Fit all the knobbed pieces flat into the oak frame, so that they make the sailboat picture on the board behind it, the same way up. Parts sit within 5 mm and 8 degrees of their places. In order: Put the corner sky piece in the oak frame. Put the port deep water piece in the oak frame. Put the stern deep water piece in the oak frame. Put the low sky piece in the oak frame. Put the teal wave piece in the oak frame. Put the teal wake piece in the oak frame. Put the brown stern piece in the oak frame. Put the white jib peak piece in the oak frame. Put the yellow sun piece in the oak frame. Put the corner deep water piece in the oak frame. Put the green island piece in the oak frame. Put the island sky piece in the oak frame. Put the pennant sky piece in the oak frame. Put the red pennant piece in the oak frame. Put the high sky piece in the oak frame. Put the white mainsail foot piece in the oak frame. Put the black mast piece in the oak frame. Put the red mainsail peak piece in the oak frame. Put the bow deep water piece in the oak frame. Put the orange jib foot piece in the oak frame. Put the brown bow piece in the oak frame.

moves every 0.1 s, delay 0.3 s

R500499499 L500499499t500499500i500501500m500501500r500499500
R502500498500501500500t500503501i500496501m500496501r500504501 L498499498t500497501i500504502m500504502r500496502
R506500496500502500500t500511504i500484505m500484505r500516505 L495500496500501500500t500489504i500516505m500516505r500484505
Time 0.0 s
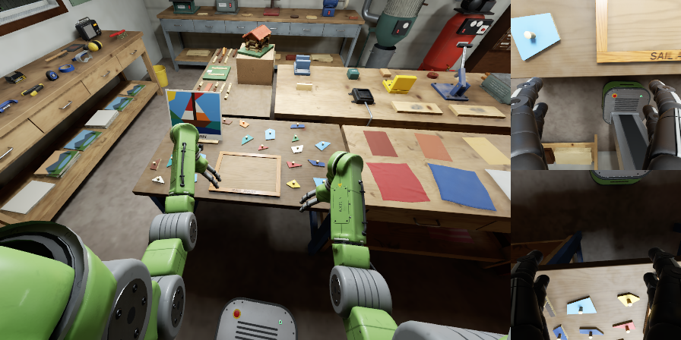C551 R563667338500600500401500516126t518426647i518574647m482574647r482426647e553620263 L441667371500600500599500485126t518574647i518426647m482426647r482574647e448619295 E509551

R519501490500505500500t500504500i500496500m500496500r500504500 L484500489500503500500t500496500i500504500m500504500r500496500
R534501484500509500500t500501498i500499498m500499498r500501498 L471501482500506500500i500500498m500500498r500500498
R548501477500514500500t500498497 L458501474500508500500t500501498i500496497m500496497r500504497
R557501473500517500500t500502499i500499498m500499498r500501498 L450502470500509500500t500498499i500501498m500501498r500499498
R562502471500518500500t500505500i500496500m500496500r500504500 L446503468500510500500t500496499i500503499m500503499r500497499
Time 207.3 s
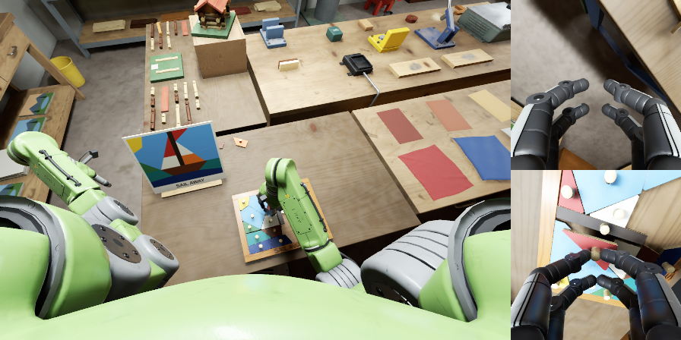C562 R511678307492600495556500417009t518488646i518512646m482508644r482493644e551630242 L352668322500600500587500451017t518517646i518484646m482484646r482516646e413613275 E500562

R501509499500502500500
R501511499
R501510499
R501509499
R501508499
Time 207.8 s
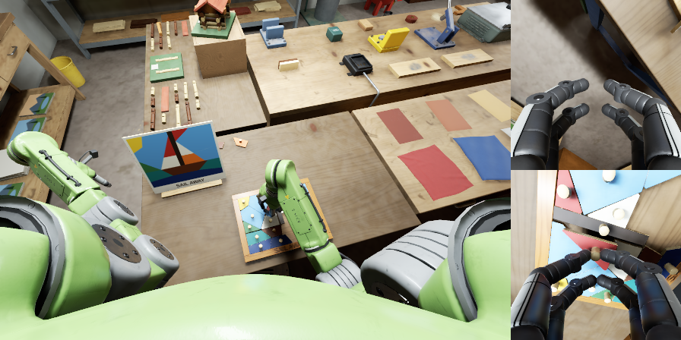C562 R511681306492599494555500416009t518488646i518512646m482508644r482493644e551631242 L352668322500600500587500451017t518517646i518484646m482484646r482516646e413613275 E500562

R501507499
R501506498
R501504499
hold
hold
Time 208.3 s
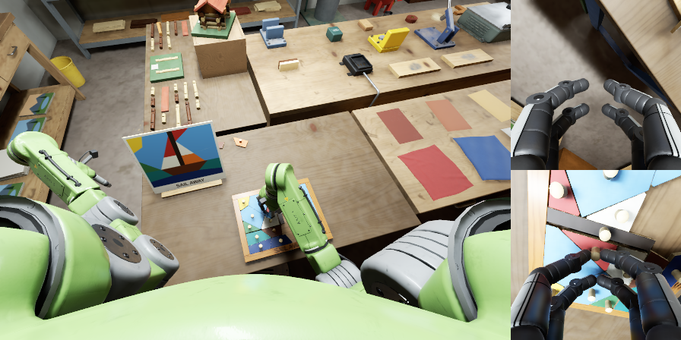C562 R511686306492599494555500416009t518488646i518512646m482508644r482493644e551633241 L352668322500600500587500451017t518517646i518484646m482484646r482516646e413613275 E500562

hold
Rt500502499i500497499r500501500
Rt500501500i500499500m500499500r500501500
Rt500499500i500501500m500501500r500499500
Rt500498500i500502500m500502500r500498500
Rt500498500i500502500m500503500r500497500
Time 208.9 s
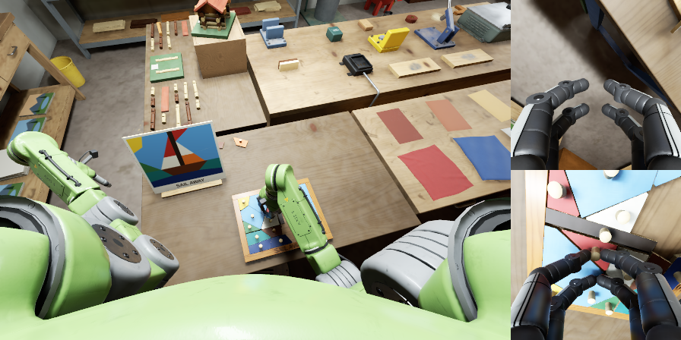C562 R511686306491599495555500416010t518487646i518513646m482508644r482493644e551633241 L352668322500600500587500451017t518517646i518484646m482484646r482516646e413613275 E500562

hold
Rt500499500i500501500m500503501r500495501
R501500499t500498500i500501500m500504502r500494502
Ri500501500m500505502r500494502
Ri500501500
Rm500503501
hold
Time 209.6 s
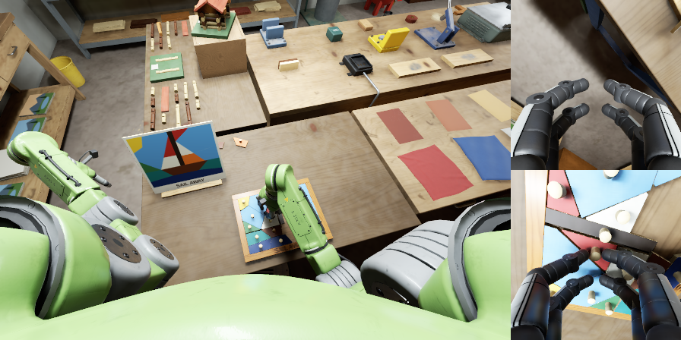C562 R511686306491599495555500416016t518484646i518516646m482513645r482487645e551633241 L352668322500600500587500451017t518517646i518484646m482484646r482516646e413613275 E500562

hold
R501496499r500499500
R500490499
R497482500500501500500
R492475503501502500500
R479473508500505501500
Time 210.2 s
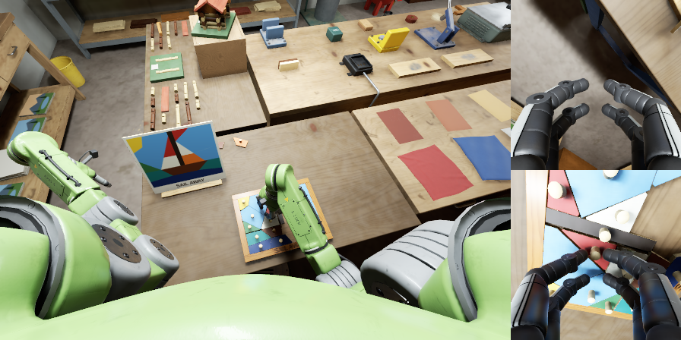C562 R511684306491599495555500416017t518483646i518516646m482516646r482484646e551632241 L352668322500600500587500451017t518517646i518484646m482484646r482516646e413613275 E500562

R465473514500509501500
R453471519500512501500
R448467522500514502500
R447464523500516503500
R448462523501517503500
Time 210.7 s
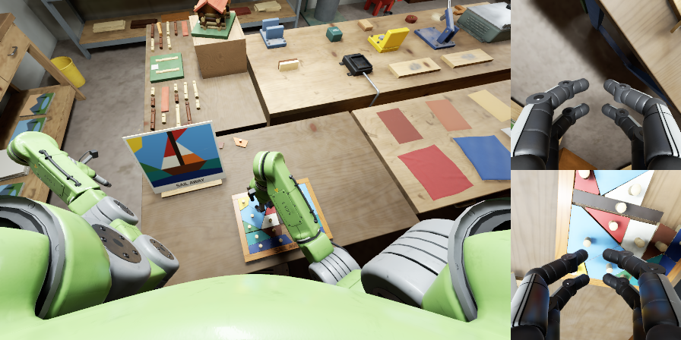C562 R497671312490599497544501410017t518483646i518516646m482516646r482483646e544629253 L352668322500600500587500451017t518517646i518484646m482484646r482516646e413613275 E500562

R451461524501516503500
R452460526501514503500
R454462527502511503500
R453462527502508503500t500496500i500504500m500504500r500496500
R453462525502505503500t500495500i500506500m500506500r500495500
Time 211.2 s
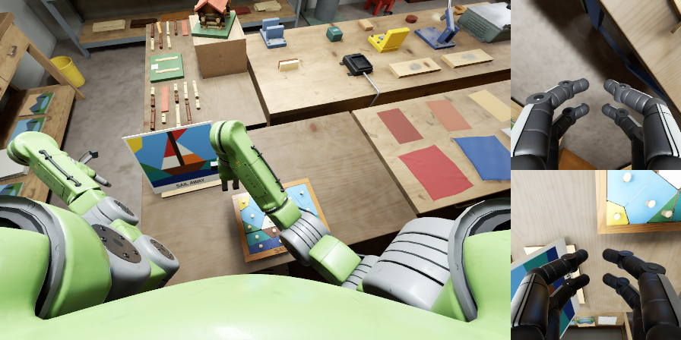C562 R470652325486599500517503402017t518483646i518516646m482516646r482483646e526620272 L352668322500600500587500451017t518517646i518484646m482484646r482516646e413613275 E500562

R453461523502503503500m500505500
R452462521502502504500
R453464521503501504500
R457469527503497504500
R462474534503493505500
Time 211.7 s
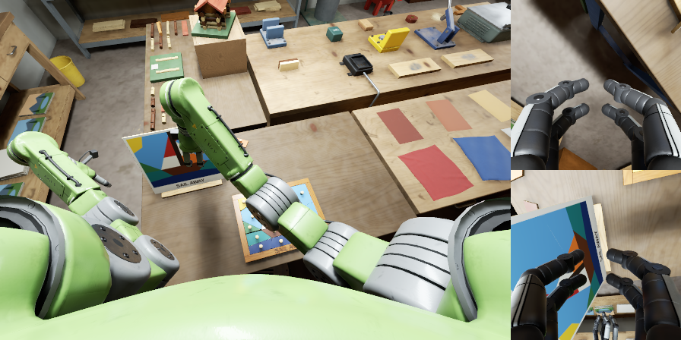C562 R444632338483598504508505400027t518478646i518522646m482522646r482479646e506604287 L352668322500600500587500451017t518517646i518484646m482484646r482516646e414613274 E500562

R470482538503489505500
R479489536503488505500
R489494526502491504500
R497497514502495503500
R501499504
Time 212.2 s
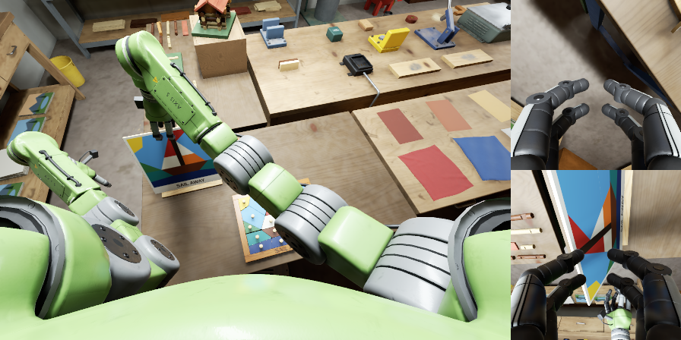C562 R425621355477597504520508402028t518478646i518522646m482522646r482478646e493582301 L353668322500600500587500451017t518517646i518484646m482484646r482516646e414613274 E500562

R502500500501499502500
hold
hold
hold
hold
